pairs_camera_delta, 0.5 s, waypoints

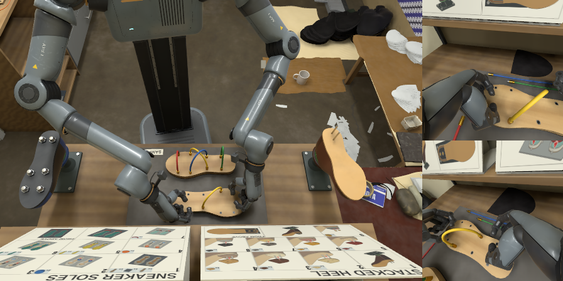R -76 209 947, 60 -2 80, 23 96 -15, 6, tips 17 30 108, 25 63 108, 6 44 75, -13 40 67. L 77 197 981, -57 48 66, -47 -85 22, 7, tips 17 -30 108, 25 -62 109, 6 -44 75, -13 -40 67. Base. Camera 998, 3 -49 -87

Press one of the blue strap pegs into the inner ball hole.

R: position x=-103 y=-45 z=+11 rotation rx=-2.9 ry=+4.6 rz=+20.4 thumb thumb_x=+0 thumb_y=+0 thumb_z=+0 index index_x=+0 index_y=+0 index_z=+0 middle middle_x=+0 middle_y=+0 middle_z=+0 ring ring_x=+0 ring_y=+1 ring_z=+0 | L: position x=+38 y=+83 z=-31 rotation rx=+2.0 ry=+19.2 rz=-7.1 grip=-1 thumb thumb_x=+0 thumb_y=+0 thumb_z=+0 index index_x=+0 index_y=+0 index_z=+0 middle middle_x=+0 middle_y=+0 middle_z=+0 ring ring_x=+0 ring_y=+0 ring_z=+0 | base forward=+0 left=+0 turn_left=+0.0
